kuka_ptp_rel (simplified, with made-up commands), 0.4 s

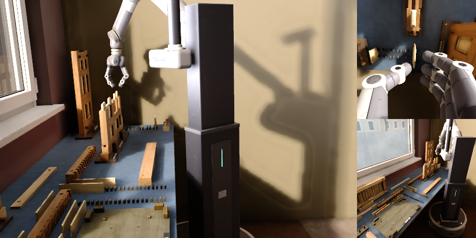R joints -10 47 0 90 -8 48 -65, 666 114 307, 2 5 -100, 53 85 6, 20, tips 0 -23 176, 30 21 178, 0 21 178, -30 21 179. Torso joints 983. Base. Camera -1325 981 529, 82 -53 -21, -55 -83 -4

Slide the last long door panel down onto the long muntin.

PTP_REL {A1 3.17, A2 12.85, A3 0.07, A4 -14.15, A5 -1.24, A6 2.02, A7 -3.21}
GRIP(20.3)
